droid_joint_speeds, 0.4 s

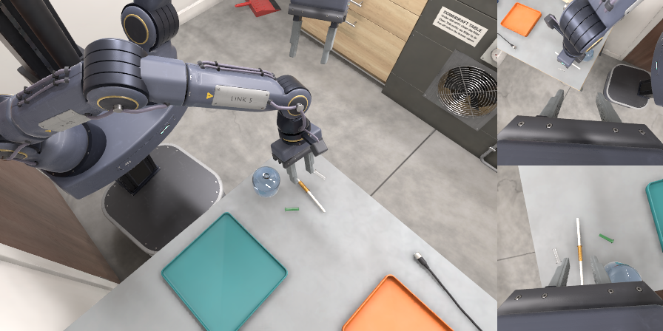R joints -40 73 1 55 -40 60 77, 570 159 54, 34 -10 -93, -29 -96 0, 39. L joints 13 11 -8 88 13 74 77, 458 311 254, 20 -47 -86, -97 -23 -9, 60. Torso joints 521. Camera 690 -184 747, -30 36 -88, 79 61 -2

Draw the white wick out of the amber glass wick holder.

[0.08, 0.15, 0.04, -0.10, -0.09, -0.06, 0.04, 0.74, 0.00, 0.00, 0.00, 0.00, 0.00, 0.00, 0.00, 0.45, 0.000]
